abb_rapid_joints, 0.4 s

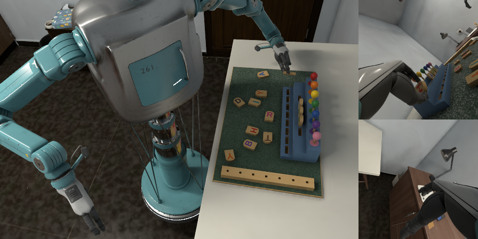R joints -31 69 19 126 48 -56 34, 366 -406 237, 0 0 -100, 100 0 0, 96, tips 15 -12 123, 21 106 124, 4 106 125. L joints -27 58 -31 36 34 90 26, 177 570 102, 71 -20 -67, -61 31 -73, 19, tips 15 -23 124, 15 -69 125, 7 -44 63. Torso joints 465. Camera 861 -284 1086, -58 25 -77, 52 84 -12
T_ROB_R: MoveAbsJ [-30.6,69.5,19.3,126.4,47.9,-56.5,33.7], vmax, fine, tool0;
T_ROB_R: g_MoveTo 96.0;
T_ROB_R: Set_thumb [15.0,-12.0,123.1];
T_ROB_R: Set_index [21.2,105.6,124.3];
T_ROB_R: Set_middle [4.0,106.3,125.3];
T_ROB_L: MoveAbsJ [-27.5,57.9,-31.1,36.0,34.0,90.3,26.4], vmax, fine, tool0;
T_ROB_L: g_MoveTo 18.7;
T_ROB_L: Set_thumb [15.2,-23.1,123.9];
T_ROB_L: Set_index [15.2,-69.3,125.2];
T_ROB_L: Set_middle [6.8,-44.4,63.4];
Set_torso [465.2];

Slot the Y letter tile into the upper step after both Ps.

T_ROB_R: MoveAbsJ [-30.7,69.5,19.4,126.4,47.9,-56.5,33.6], vmax, fine, tool0;
T_ROB_L: MoveAbsJ [-36.7,54.3,-24.3,57.0,57.9,82.4,31.0], vmax, fine, tool0;
T_ROB_L: g_MoveTo 4.5;
T_ROB_L: Set_thumb [15.2,-28.1,123.0];
T_ROB_L: Set_index [15.6,-63.3,124.2];
T_ROB_L: Set_middle [6.8,-44.3,63.3];
